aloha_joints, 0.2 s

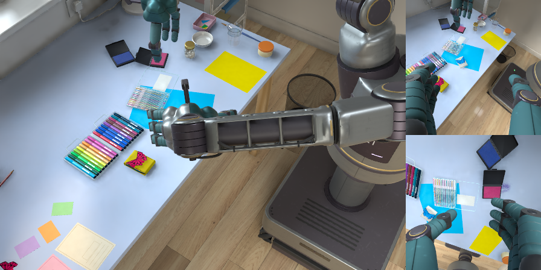R joints 34 27 -51 102 29 43 59, 232 -822 898, 5 1 -100, -91 -41 -5, 95, tips 0 -63 232, 37 61 234, 0 61 235, -37 61 235. L joints -20 84 43 46 -15 82 2, 537 -470 1000, -59 -40 -70, -64 76 10, 202, tips 0 119 232, 37 -117 235, 0 -117 234, -37 -116 235. Torso joints 74. Camera 1216 7 2005, -51 -33 -79, -56 83 1
[-0.354, 1.461, 0.755, 0.800, -0.269, 1.431, 0.034, 1.00, 0.000, 0.119, 0.232, 0.037, -0.117, 0.235, 0.000, -0.117, 0.234, -0.037, -0.116, 0.235, 0.588, 0.475, -0.889, 1.772, 0.508, 0.750, 1.037, 0.47, 0.000, -0.063, 0.232, 0.037, 0.061, 0.234, 0.000, 0.061, 0.235, -0.037, 0.061, 0.235, 0.074]

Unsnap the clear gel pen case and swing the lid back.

[-0.353, 1.458, 0.755, 0.807, -0.270, 1.423, 0.036, 1.00, 0.000, 0.120, 0.232, 0.037, -0.117, 0.234, 0.000, -0.117, 0.234, -0.037, -0.117, 0.235, 0.456, 0.403, -0.983, 1.843, 0.399, 0.753, 1.128, 0.64, 0.000, -0.083, 0.232, 0.037, 0.079, 0.234, 0.000, 0.079, 0.235, -0.037, 0.079, 0.235, 0.074]
